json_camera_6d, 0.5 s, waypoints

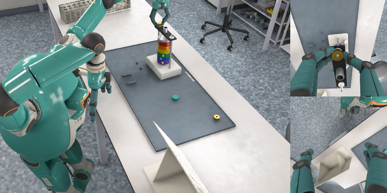R -157 21 1109, -1 76 65, 21 -64 74, 126, tips 0 -75 146, 12 74 147, -12 74 147. L 80 -405 1754, -1 76 65, 95 -20 24, 17, tips 0 17 144, 12 -18 146, -12 -18 146. Base. Camera 1108, 1 -76 -65
{"right": {"position": [-0.157, 0.021, 1.109], "rotation": [-0.979, -0.139, 0.151, 0.205, -0.636, 0.744], "gripper": 0.126, "thumb": [0.000, -0.075, 0.146], "index": [0.012, 0.074, 0.147], "middle": [-0.012, 0.074, 0.147]}, "left": {"position": [0.080, -0.405, 1.754], "rotation": [-0.309, -0.622, 0.719, 0.951, -0.197, 0.239], "gripper": 0.017, "thumb": [0.000, 0.017, 0.144], "index": [0.012, -0.018, 0.146], "middle": [-0.012, -0.018, 0.146]}, "base": [0.000, 0.000, 0.000]}

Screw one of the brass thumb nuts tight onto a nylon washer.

{"right": {"position": [-0.156, 0.021, 1.110], "rotation": [-0.979, -0.139, 0.151, 0.205, -0.636, 0.744], "gripper": 0.126, "thumb": [0.000, -0.075, 0.146], "index": [0.012, 0.074, 0.147], "middle": [-0.012, 0.074, 0.147]}, "left": {"position": [0.081, -0.405, 1.753], "rotation": [0.567, -0.537, 0.624, 0.824, 0.376, -0.424], "gripper": 0.003, "thumb": [0.000, -0.004, 0.134], "index": [0.012, 0.000, 0.138], "middle": [-0.012, 0.001, 0.139]}, "base": [0.000, 0.000, 0.000]}
